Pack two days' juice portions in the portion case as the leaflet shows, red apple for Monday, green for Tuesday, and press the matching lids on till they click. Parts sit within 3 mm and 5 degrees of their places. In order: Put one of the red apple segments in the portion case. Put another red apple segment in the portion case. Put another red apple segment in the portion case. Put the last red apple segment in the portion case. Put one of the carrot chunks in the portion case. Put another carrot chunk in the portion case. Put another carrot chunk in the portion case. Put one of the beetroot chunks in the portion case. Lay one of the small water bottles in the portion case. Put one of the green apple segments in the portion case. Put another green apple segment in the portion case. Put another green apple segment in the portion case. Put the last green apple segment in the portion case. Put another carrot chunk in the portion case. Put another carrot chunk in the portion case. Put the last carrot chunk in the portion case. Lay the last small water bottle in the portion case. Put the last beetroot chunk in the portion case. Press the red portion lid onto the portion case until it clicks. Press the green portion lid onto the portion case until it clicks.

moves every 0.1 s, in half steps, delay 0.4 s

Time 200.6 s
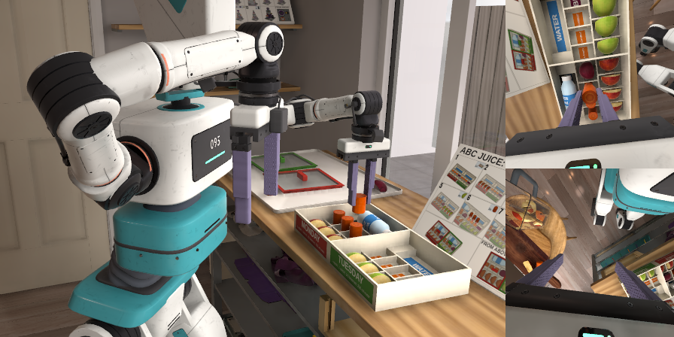C516 R502573448500600500534500594128e448519398 L572615559499600501405499469034e538565622

L506512487
L502506495
hold
L501500502
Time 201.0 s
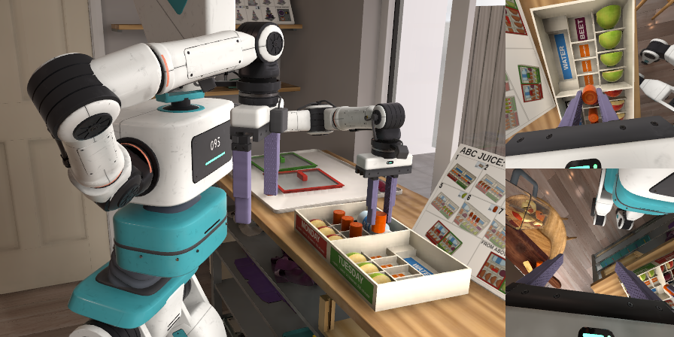C516 R502573448500600500534500594128e448519398 L580619539500600501405500468034e549567605

hold
hold
L500512500498502501500
L499528503
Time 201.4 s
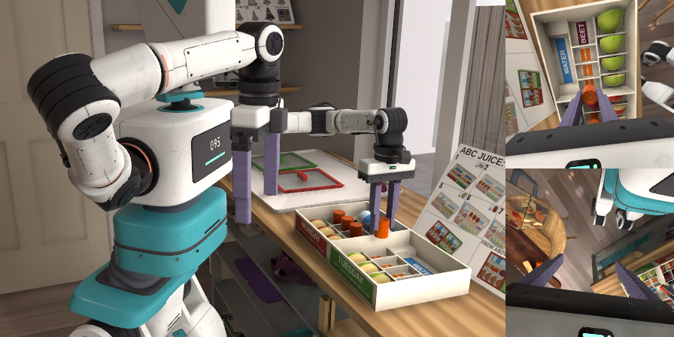C516 R502573448500600500534500594128e448519398 L580621537500600501405500468034e549568604

L499546503
L500556500
L500552500
L501542502
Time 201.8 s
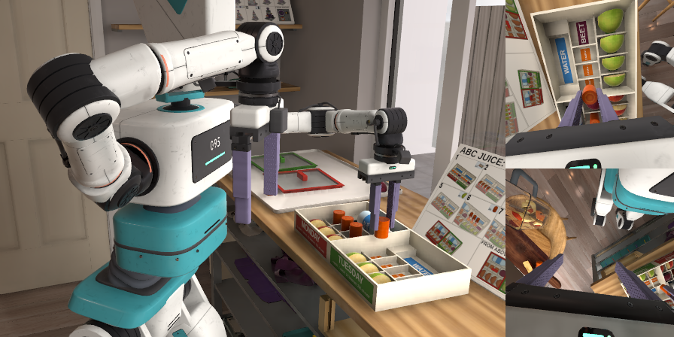C516 R502573448500600500534500594128e448519398 L581622537500600500405500469034e549568604

L501530502
L500516500
L499506498
hold
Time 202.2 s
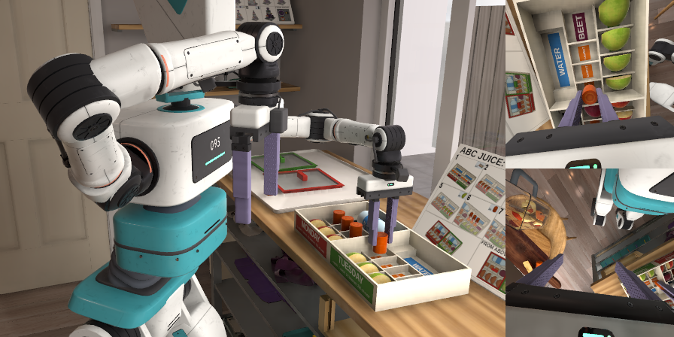C516 R502573448500600500534500594128e448519398 L580633538500600500405500469034e548572605

L500500500
hold
L500500500500500500512
hold
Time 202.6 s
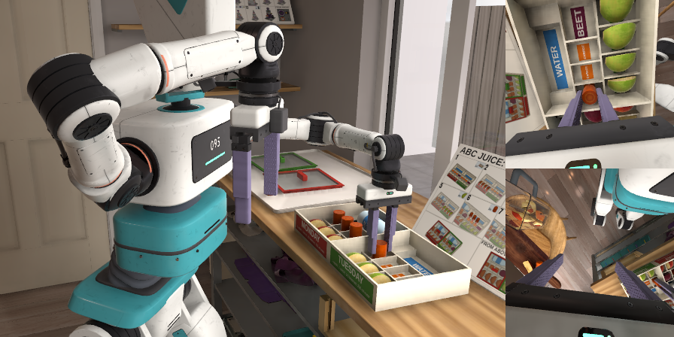C516 R502573448500600500534500594128e448519398 L580637538500600500405500469034e548574605

hold
hold
hold
hold
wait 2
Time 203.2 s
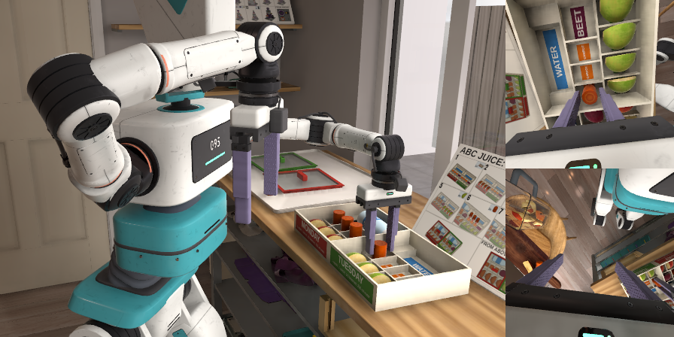C516 R502573448500600500534500594128e448519398 L580638538500600500405500469046e548574605

L500490500
L500478500
L500458500
L501444502
L499452504
L495468510
L484480529
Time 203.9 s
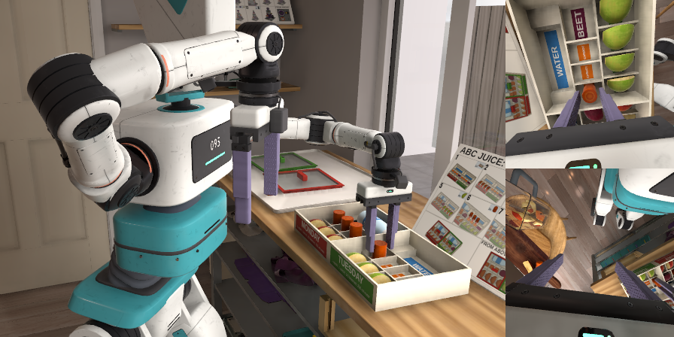C516 R502573448500600500534500594128e448519398 L580635538500600500405500469046e548573605

L469486553
L456488581
L446486601500502500500
L438488610
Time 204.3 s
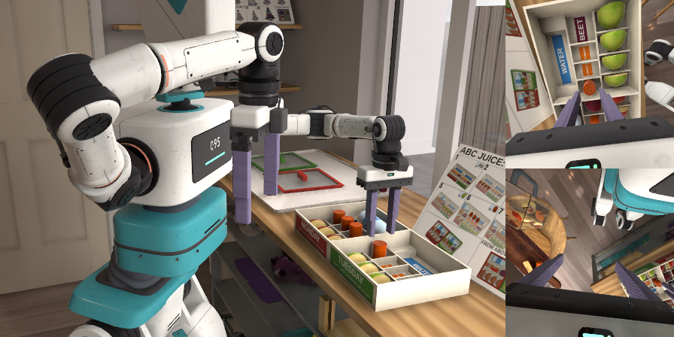C516 R502573448500600500534500594128e448519398 L580626538500600500405500469046e548570606

L436490615
L434492616
L434492616
L435494618
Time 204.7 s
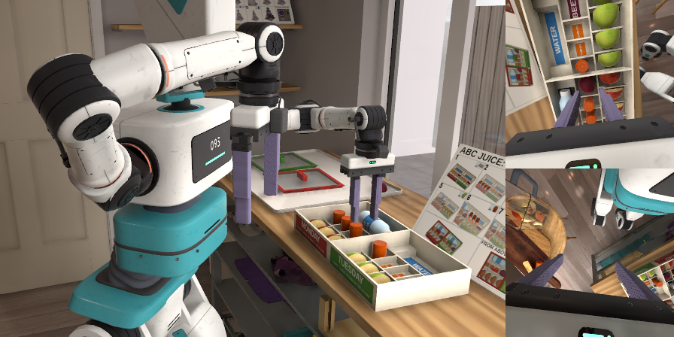C516 R502573448500600500534500594128e448519398 L573622553501600500405500469046e538568622

L435496618
L436496617
L436496617e358482519
L436498617503502501500e362488505
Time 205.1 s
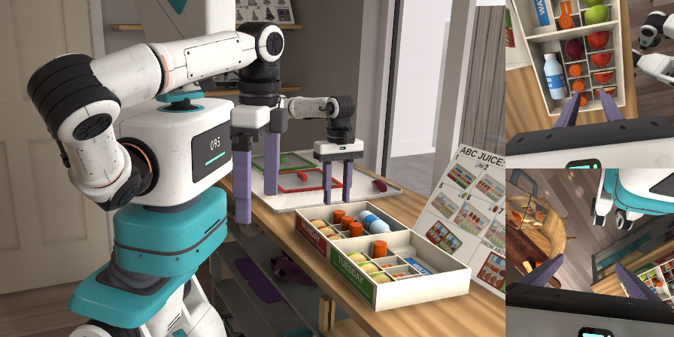C516 R502573448500600500534500594128e448519398 L557620581501600499405501470046e514564642

L436500615e370490492
L435502618e386498482
L436500617e397502476
L436502617e414498472
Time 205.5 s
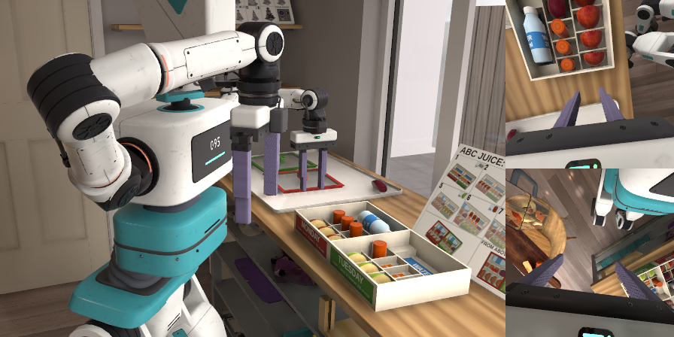C516 R502573448500600500534500594128e448519398 L543619607501600499405500470046e481559651

L434504616e431504473
L436504617
L436506617
L436508617503502501500
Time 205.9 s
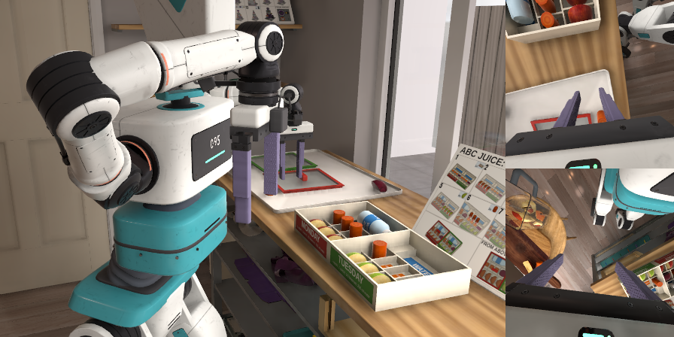C516 R502573448500600500534500594128e448518398 L529619633501600499404501471046e454558648

L436508617e484504491
L438510616e495508498
L440512614e506510504
L445516604
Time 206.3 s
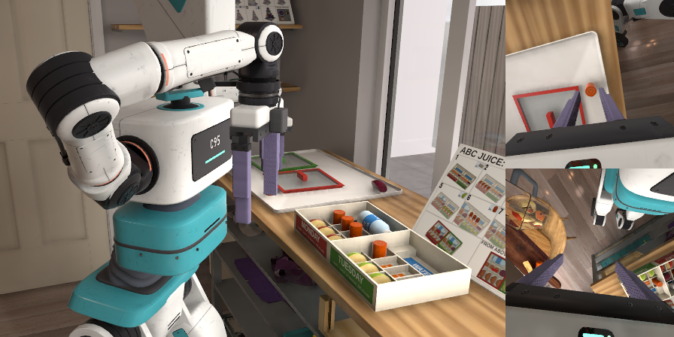C516 R502573448500600500534500594128e448518398 L514620659501600499404501471046e441558642

L453522590
L469520563
L487518536
L497512516
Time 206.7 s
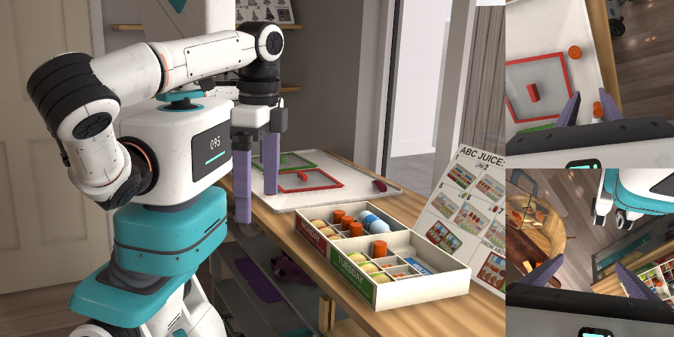C516 R502573448500600500534500594128e448518398 L500622684501600499404500472046e439560641

hold
L503502501
hold
hold
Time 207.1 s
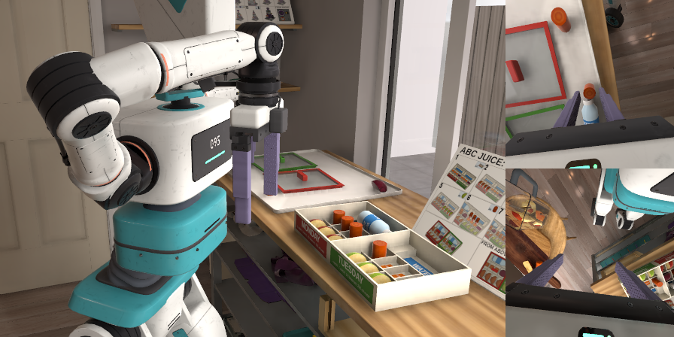C516 R502573448500600500534500594128e448518398 L492627698501600499404500472046e442561643

hold
L503508501498502501500
L503518503
L503526503
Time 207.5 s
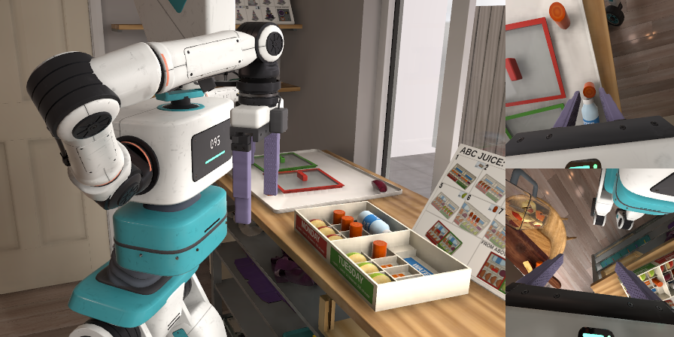C516 R502573448500600500534500594128e448518398 L492628699500600500404500472046e442561643

L501530502
L498530501
L500524500
L500516500
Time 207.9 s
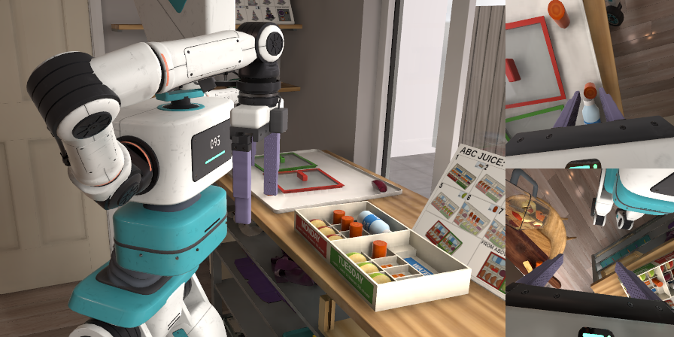C516 R502573448500600500534500594128e448518398 L493631700500600499404500473046e444562643

L500510500
hold
hold
hold
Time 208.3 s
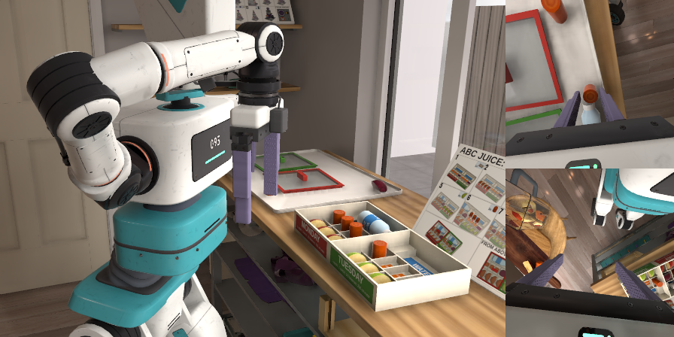C516 R502573448500600500534500594128e448518398 L493636700500600499404500473046e444564644

L500500500500500500485
hold
hold
hold
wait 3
